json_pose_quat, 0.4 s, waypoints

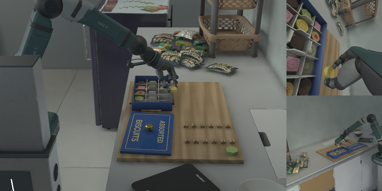R 255 -544 95, -28 -36 -89, 79 -62 1, 19, tips 15 23 125, 15 70 125, 7 43 71. Base. Camera -1228 -470 783, 90 3 -44, 2 -100 -1
{"arm": {"position": [0.255, -0.544, 0.095], "rotation": [0.106, 0.874, 0.424, -0.211], "gripper": 0.019, "thumb": [0.015, 0.023, 0.125], "index": [0.015, 0.070, 0.125], "middle": [0.007, 0.043, 0.071]}, "base": [0.000, 0.000, 0.000]}

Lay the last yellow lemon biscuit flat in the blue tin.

{"arm": {"position": [0.272, -0.515, 0.067], "rotation": [0.107, 0.865, 0.444, -0.208], "gripper": 0.004, "thumb": [0.015, 0.027, 0.124], "index": [0.016, 0.066, 0.124], "middle": [0.007, 0.043, 0.070]}, "base": [0.000, 0.000, 0.001]}
